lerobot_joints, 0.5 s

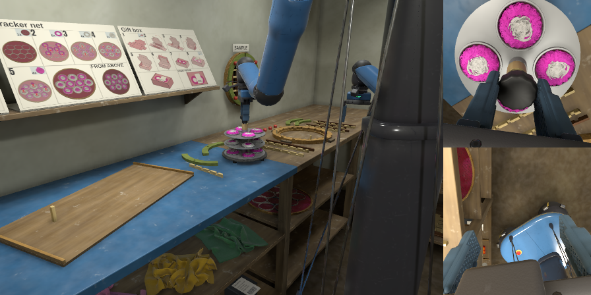R joints -3 24 85 0 -108 28, 572 -187 932, 0 0 -100, -42 -91 0, 94. L joints 11 27 83 0 -110 -94, 579 309 950, 0 0 -100, 99 11 0, 41. Torso joints 745. Base. Camera -789 405 1233, 95 1 -30, 0 -100 -1
{"right_j1.pos": -3.3, "right_j2.pos": 23.6, "right_j3.pos": 84.7, "right_j4.pos": 0.1, "right_j5.pos": -108.1, "right_j6.pos": 28.3, "right_grip.pos": 100, "left_j1.pos": 10.5, "left_j2.pos": 26.6, "left_j3.pos": 83.3, "left_j4.pos": -0.2, "left_j5.pos": -109.9, "left_j6.pos": -94.3, "left_grip.pos": 43, "t1.pos": 744.5, "forward.pos": 0.0, "left.pos": 0.0, "turn_left.pos": 0.0}

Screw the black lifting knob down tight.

{"right_j1.pos": -3.3, "right_j2.pos": 23.6, "right_j3.pos": 84.7, "right_j4.pos": 0.1, "right_j5.pos": -108.1, "right_j6.pos": 28.3, "right_grip.pos": 100, "left_j1.pos": 10.5, "left_j2.pos": 26.6, "left_j3.pos": 83.1, "left_j4.pos": -0.2, "left_j5.pos": -109.6, "left_j6.pos": -154.2, "left_grip.pos": 39, "t1.pos": 744.5, "forward.pos": 0.1, "left.pos": 0.0, "turn_left.pos": 0.0}
